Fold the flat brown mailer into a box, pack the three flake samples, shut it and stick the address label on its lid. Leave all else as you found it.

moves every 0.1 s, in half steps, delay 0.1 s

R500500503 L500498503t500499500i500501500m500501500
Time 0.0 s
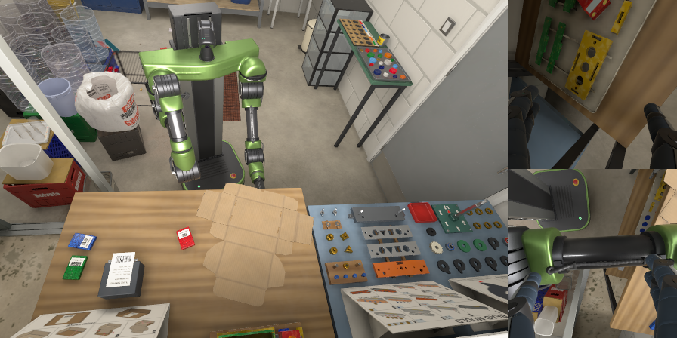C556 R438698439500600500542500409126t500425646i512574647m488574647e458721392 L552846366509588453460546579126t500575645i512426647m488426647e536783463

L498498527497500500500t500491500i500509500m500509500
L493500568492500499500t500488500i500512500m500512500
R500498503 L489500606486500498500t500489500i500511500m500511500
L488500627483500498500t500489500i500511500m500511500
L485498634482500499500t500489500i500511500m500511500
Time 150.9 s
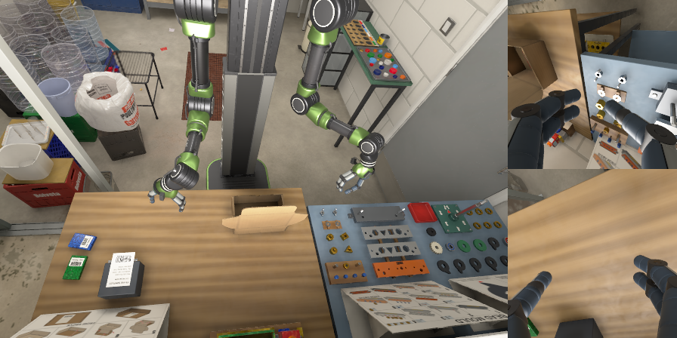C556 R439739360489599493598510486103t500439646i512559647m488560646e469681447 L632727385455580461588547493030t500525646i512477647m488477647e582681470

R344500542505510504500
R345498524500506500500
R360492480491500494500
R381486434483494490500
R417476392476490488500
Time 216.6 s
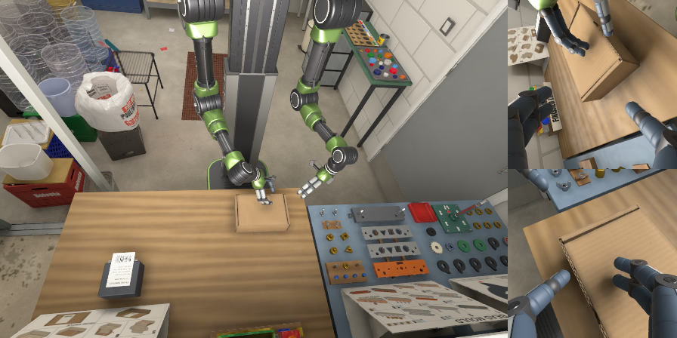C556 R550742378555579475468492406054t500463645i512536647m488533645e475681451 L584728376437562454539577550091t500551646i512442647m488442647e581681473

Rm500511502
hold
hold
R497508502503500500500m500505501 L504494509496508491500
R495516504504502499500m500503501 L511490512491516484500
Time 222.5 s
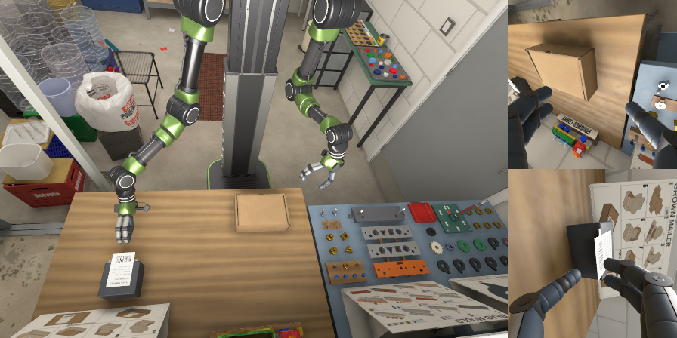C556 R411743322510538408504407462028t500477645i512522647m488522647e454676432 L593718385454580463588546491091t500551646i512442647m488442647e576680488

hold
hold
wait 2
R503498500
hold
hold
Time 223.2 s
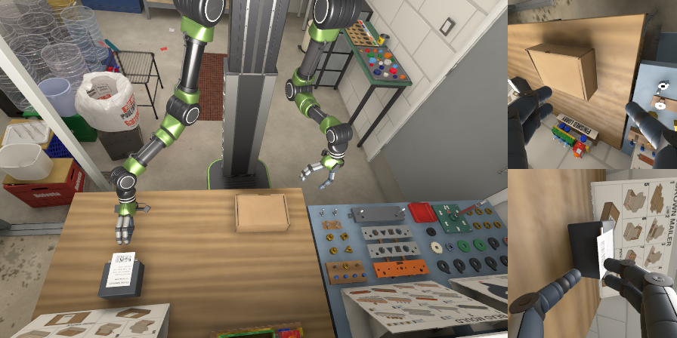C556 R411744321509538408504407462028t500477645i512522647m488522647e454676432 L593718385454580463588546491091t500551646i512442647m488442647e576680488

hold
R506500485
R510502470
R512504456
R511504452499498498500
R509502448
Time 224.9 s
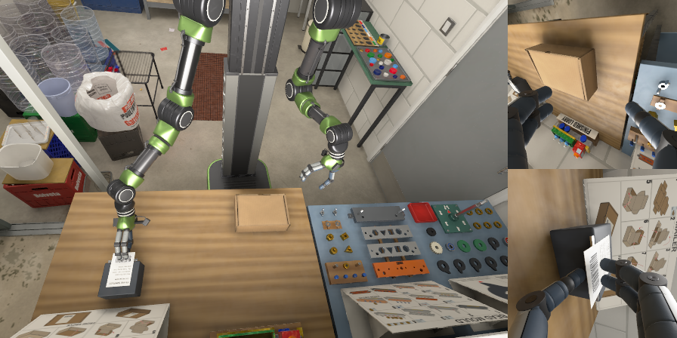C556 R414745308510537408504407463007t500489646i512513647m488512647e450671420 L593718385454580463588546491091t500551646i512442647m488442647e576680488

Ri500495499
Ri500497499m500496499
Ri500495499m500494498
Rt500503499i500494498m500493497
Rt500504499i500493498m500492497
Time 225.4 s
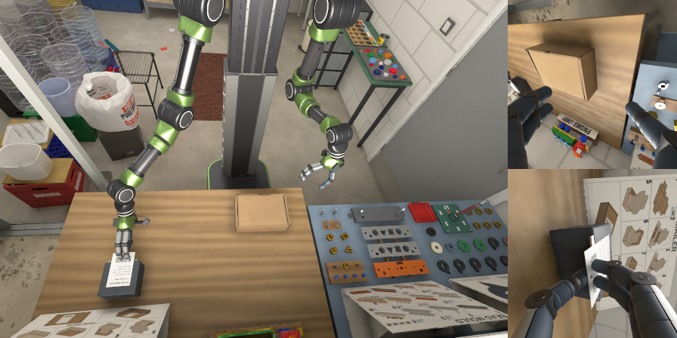C556 R414745308510537408504407463000t500491645i512507646m488507646e450671420 L593718385454580463588546491091t500551646i512442647m488442647e576680488

Rt500506498i500493497m500492496
Rt500507497
hold
hold
R501494502 Lt500492500i500508500m500508500
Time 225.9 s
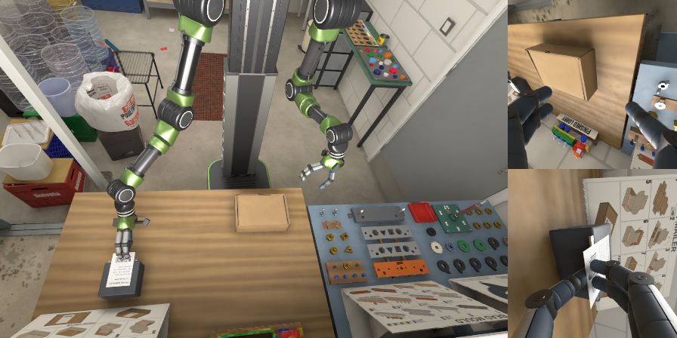C556 R414745308510537408504407463000t500491645i512506646m488506645e450671420 L593718385454580463588546491091t500551646i512442647m488442647e576680488

R501488502 Lt500489500i500511500m500512500
R500482500 Lt500489500i500511500m500512500
R502478499 Lt500488500i500511500m500512500
R500470497494500499500t500501500i500501500m500501501 Lt500488500i500512500m500512500
R502462496487500500500t500502499i500502500m500502501 Lt500488500i500512500m500512500
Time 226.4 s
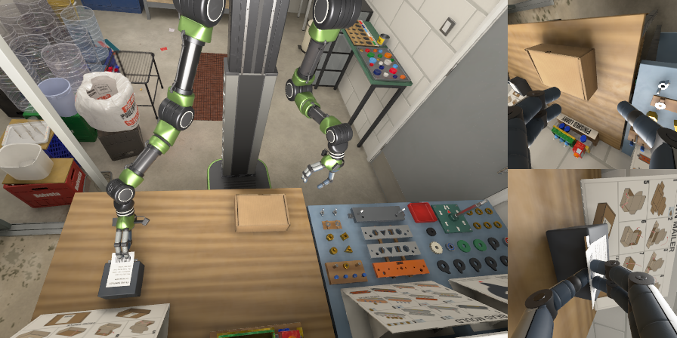C556 R414743308510537408504407463000t500492645i512505646m488505645e450672421 L593718385454580463588546491068t500539646i512454647m488455647e576680488

R501456494484502499500i500503500m500503501 Lt500489500i500512500m500512500
R505450494482500499500t500503499 Lt500494500i500512500m500512500
R520428493478500497500t500503499i500500499m500500499 Lt500496500i500512500m500512500
R541414494475500496500i500499500 Lt500495498i500503499m500503499
R583434490485498496500i500497500m500497499 Lt500485495i500509497m500509497
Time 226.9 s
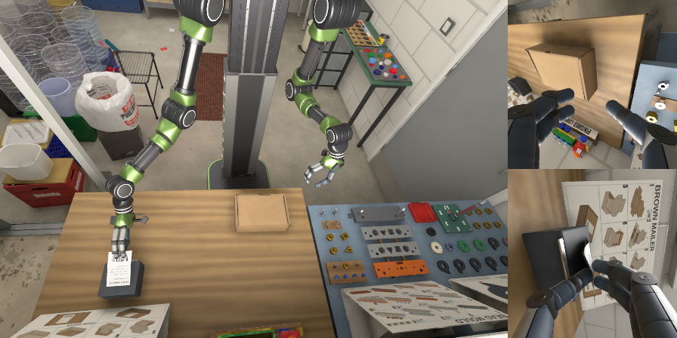C556 R415734306510528404503404473000t500493644i512508646m488508646e452674425 L593718385454580463588546491037t500525646i512471647m488472647e576680488

R619470486498498497500t500501500i500495500m500495499 Lt500498500i500502500m500502500
R646502485509498498500t500499500i500493499m500493499 Lt500493498i500509499m500508499
R656516488514498499500t500499500i500492498m500493498 L501500502t500508502i500501501m500500501
R660518497513498500500i500492497m500493498 Lm500499501
R661516504511500502500i500494496 Lt500507502i500498501
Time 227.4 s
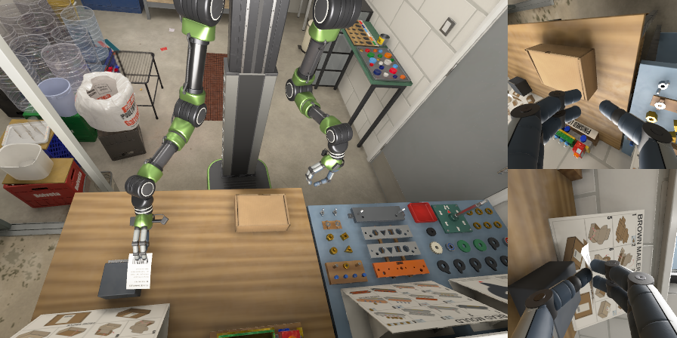C556 R441728303512527404501404473000t500490645i512505646m488505646e464678432 L594718385454580463588546491023t500519644i512479646m488479646e576680488

R659514516510500503500
R658512524508502504500
R658508534506502505500
R657504542506502505500
R654498552502502506500
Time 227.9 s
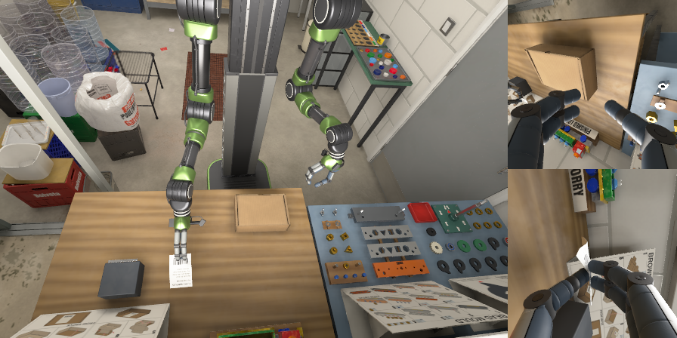C556 R474731307509533406503406467000t500489646i512503644m488503645e472680439 L593718385454580463588546491030t500524645i512477647m488477647e576680488

R648496561499502506500
R643490570496502505500
R639486578495504504500
R634482589491504502500
R628480597488502501500
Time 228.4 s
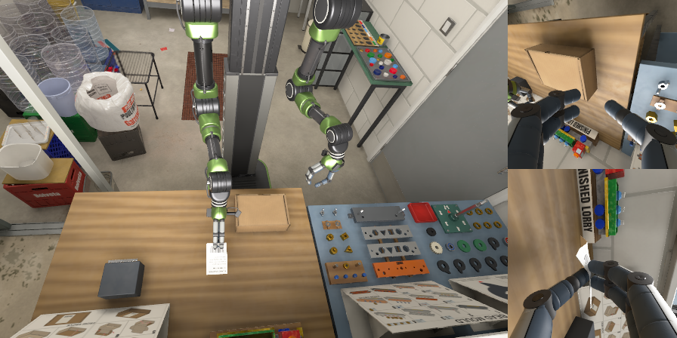C556 R504730320506533406506406467000t500489646i512503644m488503645e475681449 L594718385454580463588546491030t500524645i512477647m488477647e576680488

R619478606487502500500
R611476612486500498500
R603474620484500495500
R592476629485498494500
R580480637485496494500
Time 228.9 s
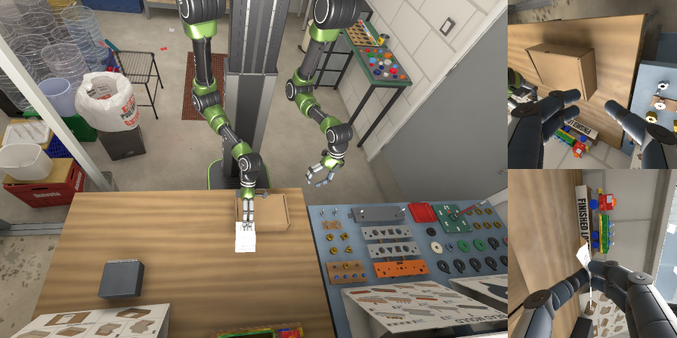C556 R528725343504524403505403476000t500489646i512503644m488503645e470681458 L594718385454580463588546491030t500524645i512477647m488477647e576680488

R570486640487496492500
R554510635490494493500
R536532618495494494500
R518534581
hold
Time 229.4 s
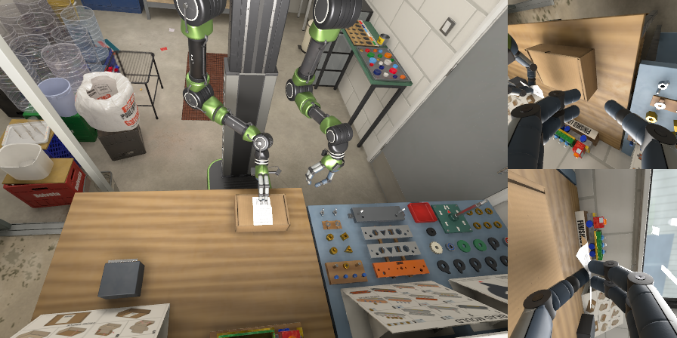C556 R540726369508517402501401483000t500489646i512503644m488503645e462681462 L594718385454580463588547491030t500524645i512477647m488477647e576680488

R502508516500498500500
R499502506
hold
hold
hold
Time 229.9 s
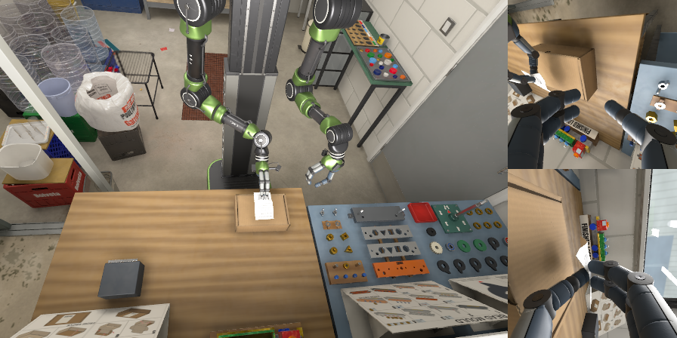C556 R541728373509517402501401483000t500489646i512503644m488503645e461680462 L594718385454580463588547491030t500524645i512477647m488477647e576680488

hold
R498500501
hold
hold
R500508503 L470502473505506504500
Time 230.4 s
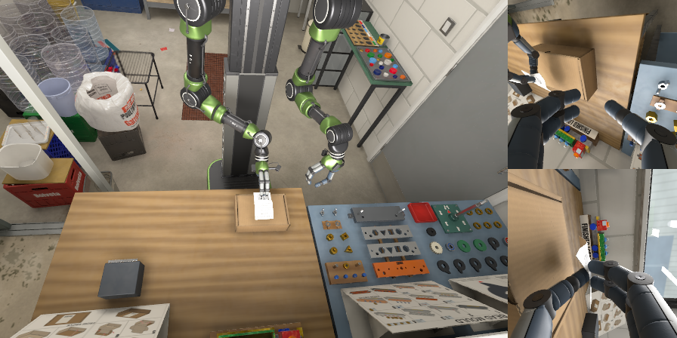C556 R541728372509517402501401483000t500489646i512503644m488503645e461680462 L594718385454580463588547491030t500524645i512477647m488477647e576680488

R500516503 L442506443509512508500
R500522503 L420510420513518510500
R498524501 L414512412514520512500
R498524501 L411512412516520511500
R498524501503502500500 L410512413514520512500
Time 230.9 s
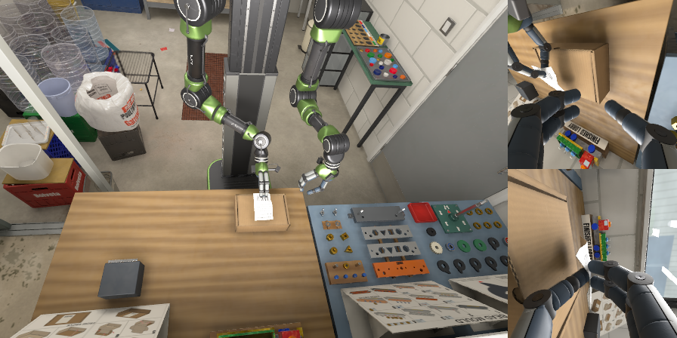C556 R541731373509517402501401483000t500489646i512503644m488503645e462681462 L581720372446580473584552486030t500524645i512477647m488477647e581681471

R498520504511502502500 L408512417514520512500
R499516506521500502500 L404512425513520510500
R499514506527500502500 L397518440513518508500
R499512506531500502500 L389522456512516503500
R499510506535500504500 L383528470511514502500
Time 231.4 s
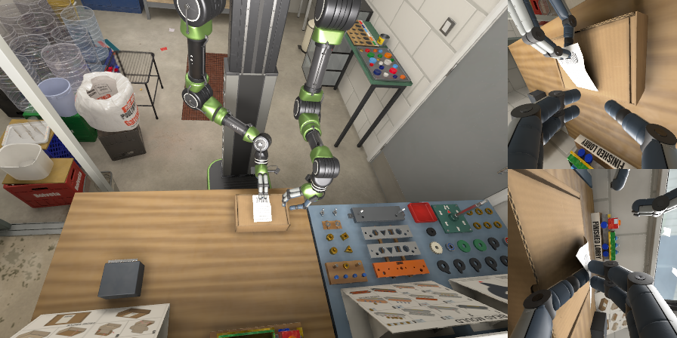C556 R541736373508528404502404472000t500489646i512503644m488503645e463681461 L561724357438577490578560480030t500524645i512477647m488477647e581678451

R500508507538500504500 L383534480510512500500
R500506507540500503500 L399552488507510500500
R500506507537500502500 L422570493504508499500
R501502504527500502500 L453572498
L478562501
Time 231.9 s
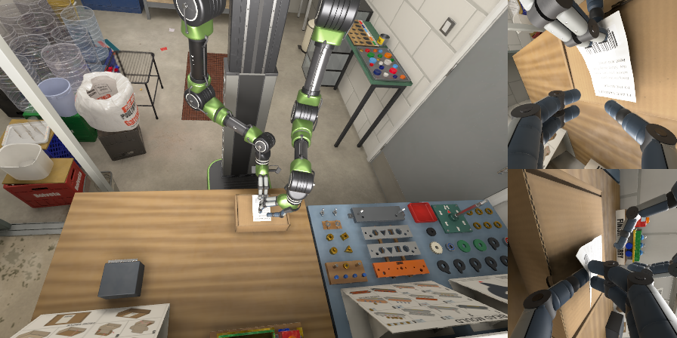C556 R540738374507550414504413450000t500489646i512503644m488503645e466681461 L542732353437578499576561478030t500524645i512477647m488477647e576676443

L494540502
R500500503 L500518503
L499496506
L498480511t500505502
L497480522t500505502
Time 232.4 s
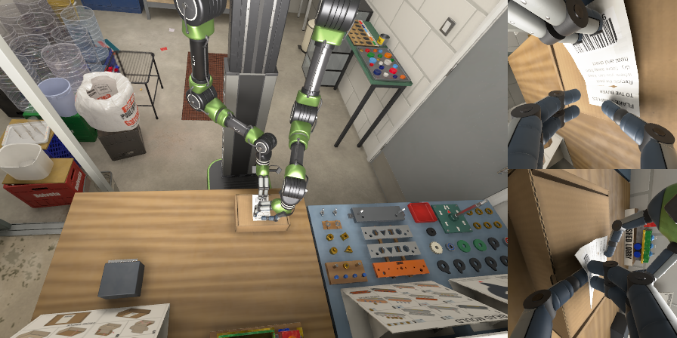C556 R541738375507556417505417445000t500489646i512503644m488503646e467681460 L539739353437578499576561478027t500521645i512477647m488477647e575675442

L497486532t500503501
L497504530t500501500
L500520520t500499499
L500530510
L501534504
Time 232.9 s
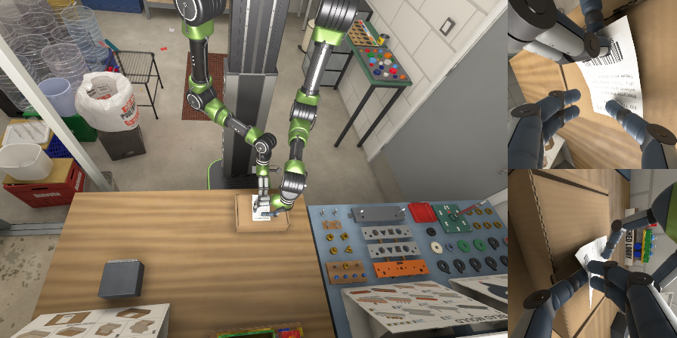C556 R541738375507556417505417445000t500489646i512503644m488503645e467681460 L539739357437578499576561478029t500523645i512477647m488477647e576677446

L499530506
Lt500507503
L495516506t500512505
Lt500515506
Lt500517506
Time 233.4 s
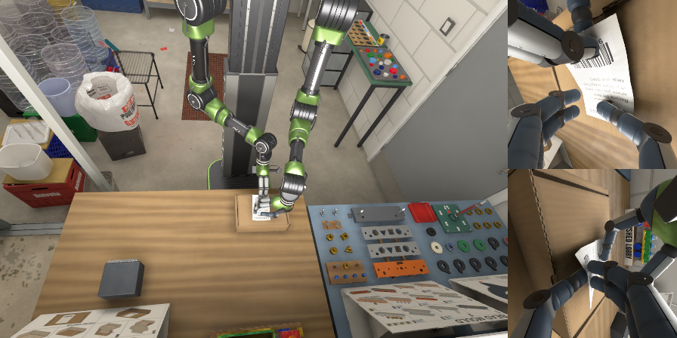C556 R541738375507556417505417445000t500489646i512503644m488503645e467681460 L539741357438578499576561477019t500514641i512477647m488477647e576677446

Lt500520506
R498496501502500499500t500502500i500502501m500502500 Lt500522506
R498494501t500499500i500499500m500499500 Lt500524507
R498492504504500499500t500498500i500501500m500501500 Lt500526507
R498492504t500497500i500502500m500502500 Lt500527506
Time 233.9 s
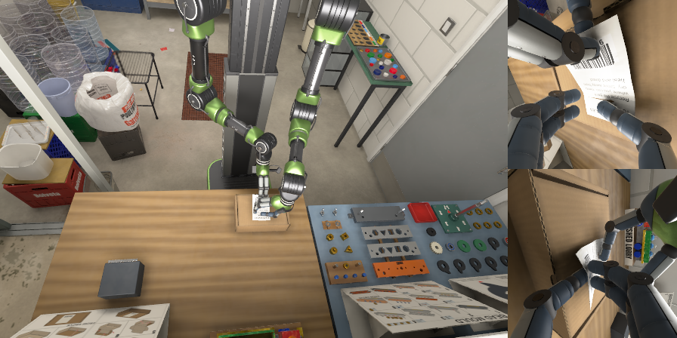C556 R541738375507556417505417444000t500488646i512503644m488504646e467681460 L539741357438578499576561477021t500515643i512477647m488477647e576677446

R498490504t500496499i500504500m500504500 Lt500529506
R499490506503500500500t500493499i500510501m500512501 Lt500530506
R497490510t500493499i500511502m500511501 Lt500532506
R498492517503500500500t500495498i500510502m500510501 Lt500534505
R496492525 Lt500535505
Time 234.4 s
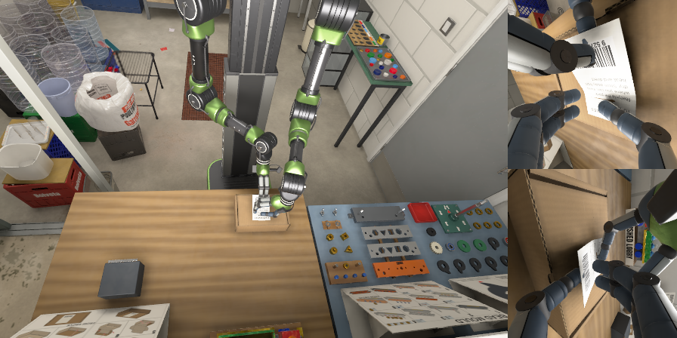C556 R541737375507557418505418443018t500478647i512512645m488514646e468681460 L539741357438578499576561477022t500516643i512477647m488477647e576677446

R496492531t500500497 Lt500536505
R495490536t500502497i500502500 Lt500537504
R497488540t500503497 Lt500538504
R498484541t500504498i500501500 Lt500539504
R498482541 Lt500541503
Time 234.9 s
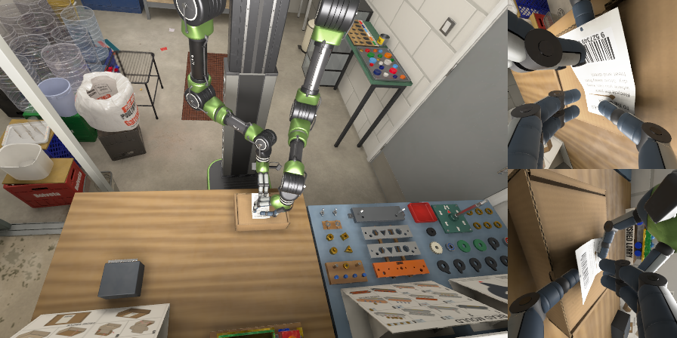C556 R540736378507557418505418443023t500477646i512517646m488517647e465681461 L539741358438578500576561478022t500516643i512477647m488477647e576677446

R498478547t500504498
R495472554t500505498
R495470554
R496478535t500503500 L501522502500500500500
Rt500501501
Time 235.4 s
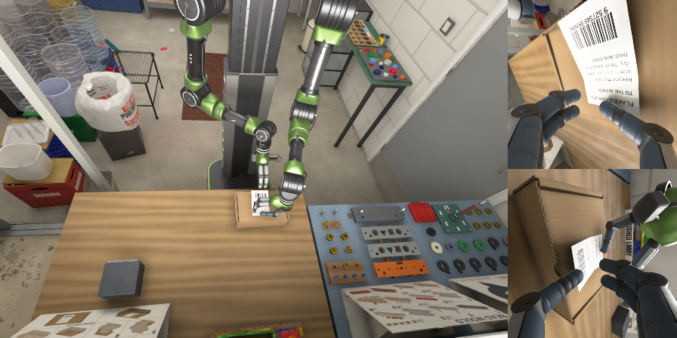C556 R539731388507558419505418443019t500481644i512517646m488517647e460680463 L538740358437578499576561477025t500519643i512477647m488477647e575677446

R500500497503500500500
Rt500499501
hold
R495498496t500495501i500505501m500505500
R460486497503496498500t500487500i500513500m500513500
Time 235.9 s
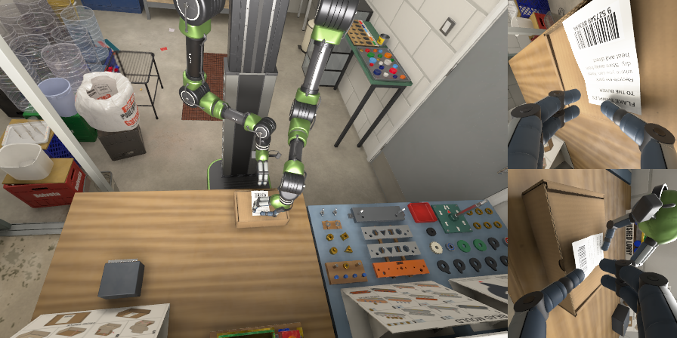C556 R539730389507559419505419442019t500481645i512517646m488517647e460680463 L538740358437578499576561478025t500519643i512477647m488477647e576677446

R419474498506490495500t500479500i500521500m500521500
R386466498510486493500t500476500i500524500m500524500
R372462499510486493500i500518500 L503522500
R369460498510486493500 L503510500
R370460500510486493500 L503498500
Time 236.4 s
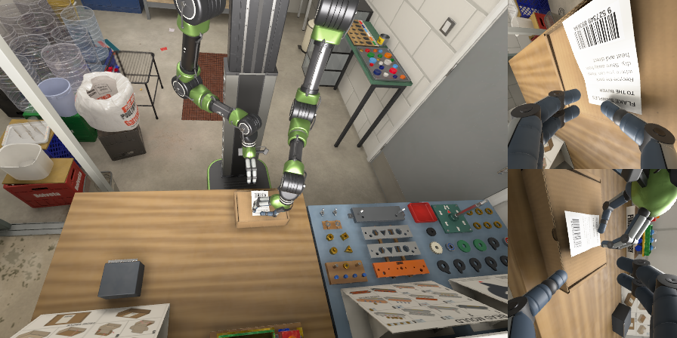C556 R520725389516562423506422438070t500455646i512543647m488543647e448675480 L538740358437578499576561478025t500519643i512477647m488477647e576677446

R373460500510486493500 L506486501
R381462502510488493500 L508480501
R414472502505492494500 L521486514500496500500t500528501
R453484500 L535496526500494500500t500521501
R483492500500498500500 L533518528t500513500
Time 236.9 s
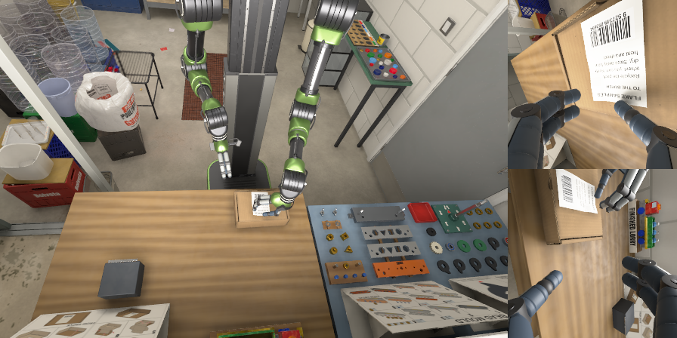C556 R497717389526566429507426433074t500453646i512545647m488545647e459670499 L539736358437578499576561478047t500541647i512477647m488477647e576678448

L523536520t500507501
L512538513503498500500t500504500
Lt500504501
L500514513t500505501
L492496513t500505502
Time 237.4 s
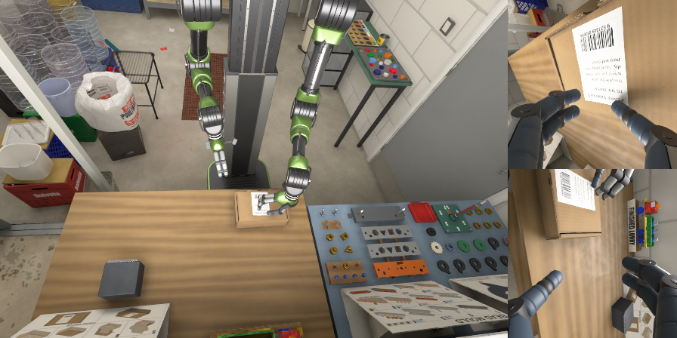C556 R496717389526566430508426433074t500453646i512545647m488545647e460670499 L543737360438578496577560479037t500531646i512477647m488477647e577678451

L456490508t500506502
L420492500t500503501
R500500503 L421510494t500499500
L448526497t500496499
L480528500t500496499
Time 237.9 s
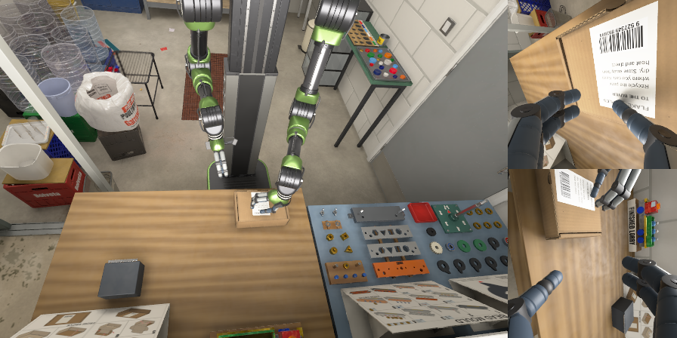C556 R496717389526566429508426433074t500453646i512545647m488545647e460670499 L533737360438578498577561480037t500532647i512477647m488477647e574677448

Lt500498499
L498502504t500501500
L496482508
L495478536
L494484565t500501501
